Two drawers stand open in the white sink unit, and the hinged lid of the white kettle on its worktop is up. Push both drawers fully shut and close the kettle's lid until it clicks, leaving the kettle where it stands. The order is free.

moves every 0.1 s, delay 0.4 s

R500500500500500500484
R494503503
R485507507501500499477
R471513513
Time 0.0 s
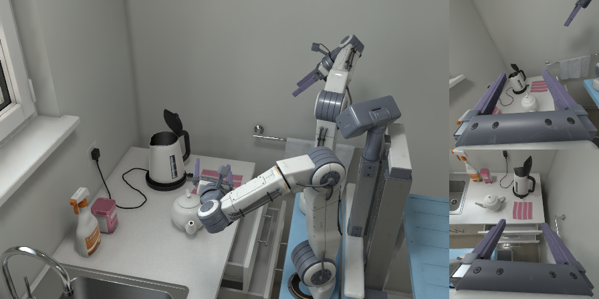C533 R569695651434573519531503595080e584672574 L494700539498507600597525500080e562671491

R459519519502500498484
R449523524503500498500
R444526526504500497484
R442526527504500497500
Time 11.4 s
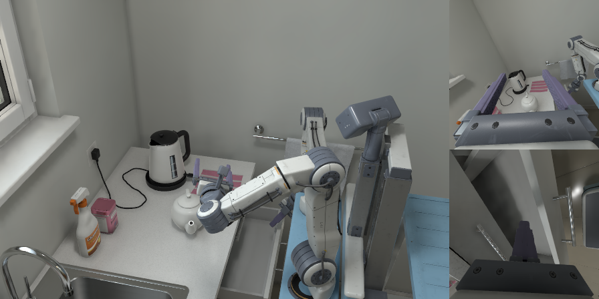C533 R564858642448585508564545439000e601734661 L494700539498507600597525500080e562671491

R519558496
R507551499
R496540501
R484525503
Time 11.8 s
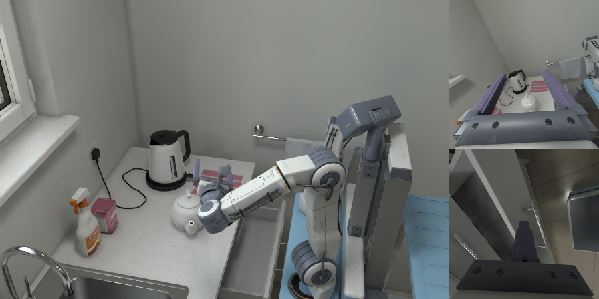C533 R578870639450586509565544439000e622749656 L494700539498507600597525500080e562671491

R474512506
R464504509500500501500
R456501510500500502500
R449500512500500503500
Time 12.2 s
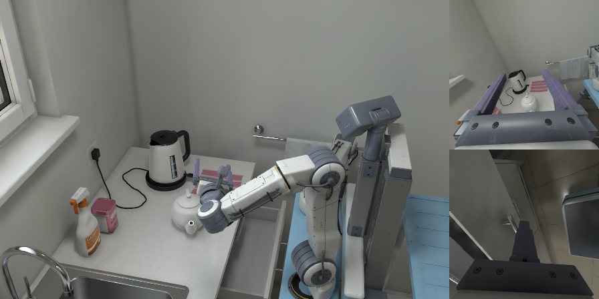C533 R580887638450586508566544439000e622764656 L494700539498507600597525500080e562671491

R445499512500500504500 L500500500
R445499512500500504500
R444499512500500504500
R445499512500500504500
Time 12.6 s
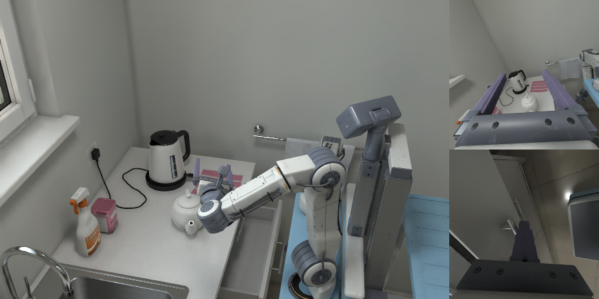C533 R568889641449586508565544438000e604766662 L494700539498507600597525500080e562671491

R447499511500499504500
R453499510500499504500
R462499508
R473499506500500502500
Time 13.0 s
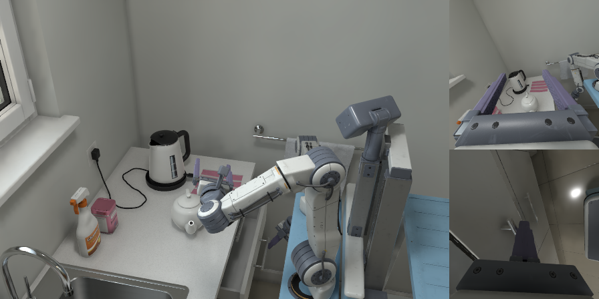C533 R547889646445583508563547438000e580766663 L494700539498507600597525500080e562671491

R480499504
R485499503
R486499503
R488499503
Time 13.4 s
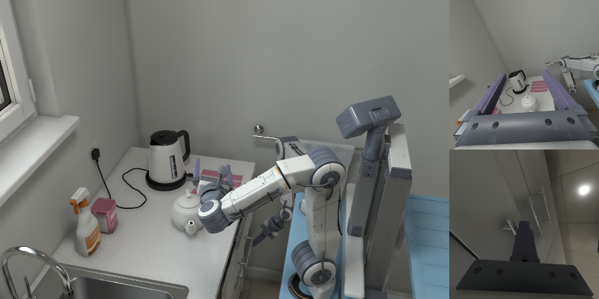C533 R534889649443582508562549439000e565766661 L494700539498507600597525500080e562671491

R489500503
R492500502
R494499501500500501500
hold
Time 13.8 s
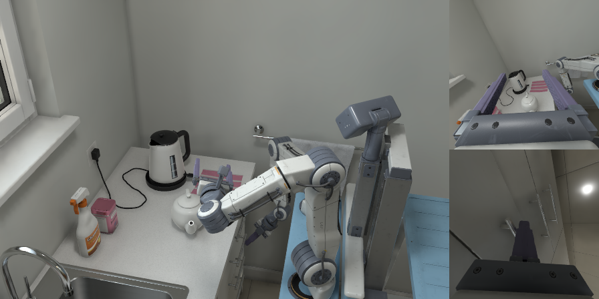C533 R528889650442581508562550439000e560765659 L494700539498507600597525500080e562671491

R495499502
hold
R496499502
R503497500501499500500
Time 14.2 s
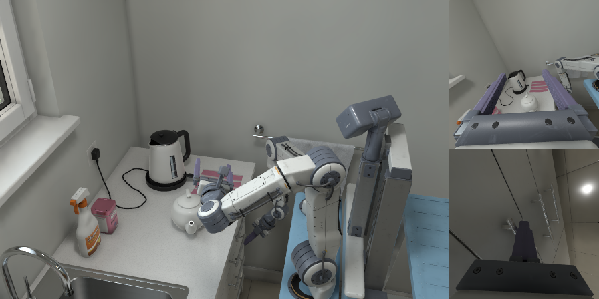C533 R527889651442581508561549438000e559765659 L494700539498507600597525500080e562671491

R514495498501500499540
R530490494501500497540
R541483495502501497540
R548477496503501496540
R551480492502500495528
R546488489501500495500
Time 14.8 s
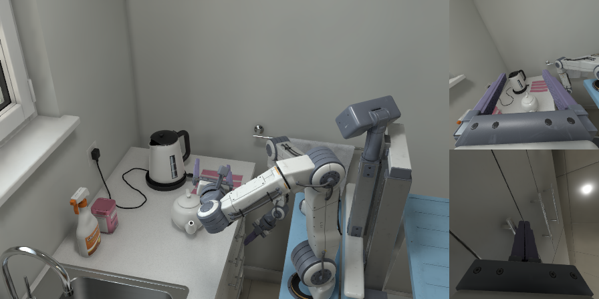C533 R530890649444583507563547438027e562765660 L494701539498507600597524500080e562672491

R535492492
R521495494500500498500
hold
hold
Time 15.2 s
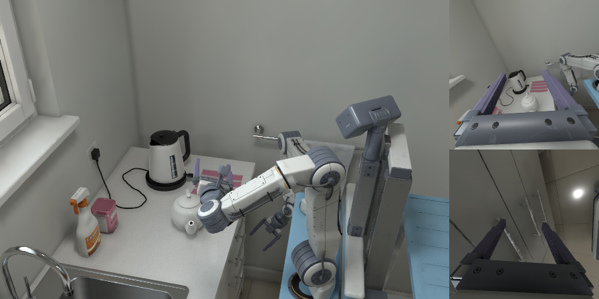C533 R546883647449585510565546439080e577759664 L494700539498507600597525500080e562671491

R500500500
hold
hold
R500500500
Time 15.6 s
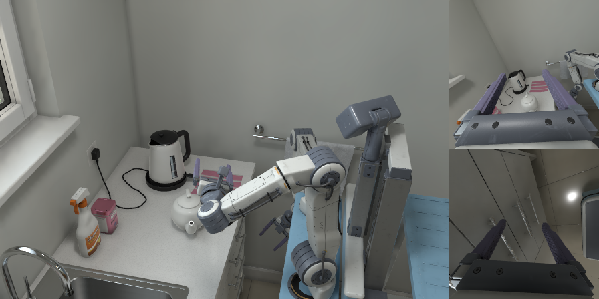C533 R553882645451586510566544439080e583758664 L494700539498507600597525500080e562671491

hold
hold
hold
hold
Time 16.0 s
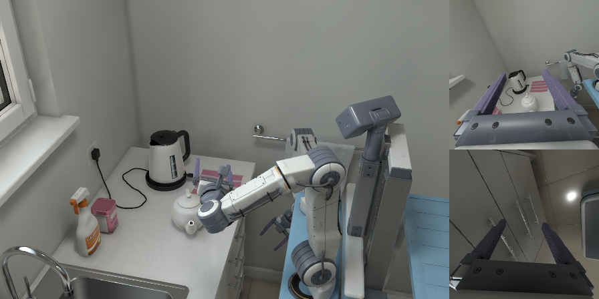C533 R553882645451587510566544439080e583758664 L494700539498507600597525500080e562671491

hold
hold
hold
hold
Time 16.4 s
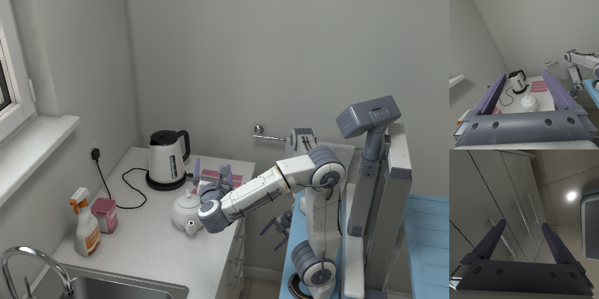C533 R553882645451587510566544439080e583758664 L494700539498507600597525500080e562671491

done
